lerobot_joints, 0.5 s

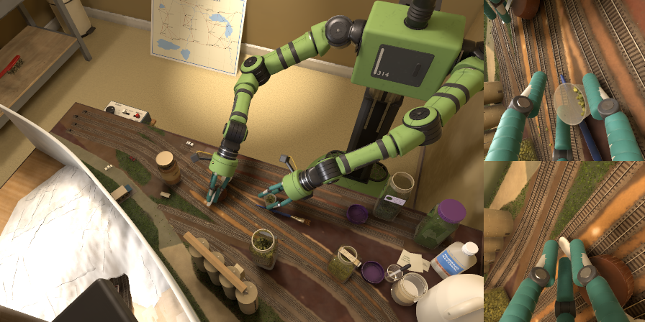R joints 45 56 -42 81 44 -49 -121, 659 -434 37, 74 -10 -66, -44 -82 -37, 15. L joints 87 -18 -121 40 -49 20 -63, 595 -265 31, 34 -69 -64, -88 2 -48, 41. Torso joints 796. Camera 1095 -78 1069, -49 -26 -83, -39 92 -6
{"right_j1.pos": 44.6, "right_j2.pos": 56.3, "right_j3.pos": -42.2, "right_j4.pos": 81.3, "right_j5.pos": 44.3, "right_j6.pos": -49.2, "right_j7.pos": -121.4, "right_grip.pos": 14, "left_j1.pos": 86.7, "left_j2.pos": -18.4, "left_j3.pos": -120.7, "left_j4.pos": 40.2, "left_j5.pos": -48.8, "left_j6.pos": 20.0, "left_j7.pos": -62.8, "left_grip.pos": 40, "t1.pos": 795.7}

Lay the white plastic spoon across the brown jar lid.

{"right_j1.pos": 44.2, "right_j2.pos": 55.6, "right_j3.pos": -42.1, "right_j4.pos": 79.8, "right_j5.pos": 44.3, "right_j6.pos": -47.1, "right_j7.pos": -121.7, "right_grip.pos": 12, "left_j1.pos": 85.8, "left_j2.pos": -18.9, "left_j3.pos": -119.8, "left_j4.pos": 38.3, "left_j5.pos": -48.6, "left_j6.pos": 21.0, "left_j7.pos": -64.2, "left_grip.pos": 56, "t1.pos": 795.6}
